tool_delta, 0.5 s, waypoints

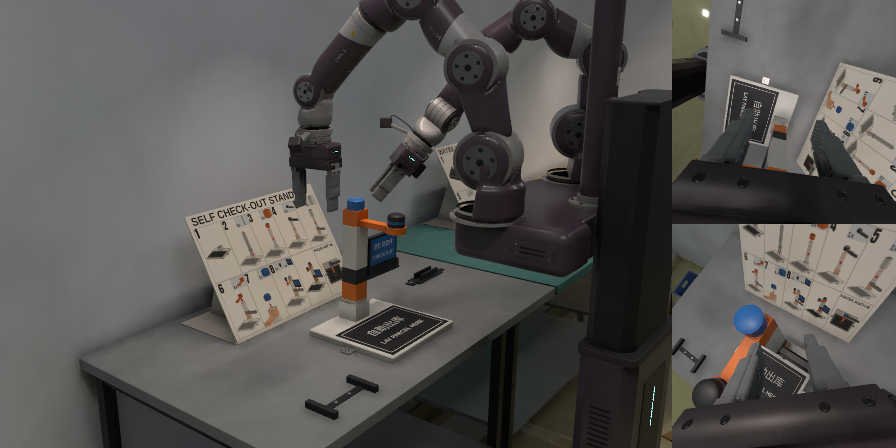R 91 375 1588, -64 77 -4, -2 3 100, 47. L -44 352 1402, 0 100 -1, -84 0 55, 67. Base. Camera 676, 0 27 96, 100 1 0

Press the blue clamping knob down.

R528475493473496532510 L500500500 B500500500
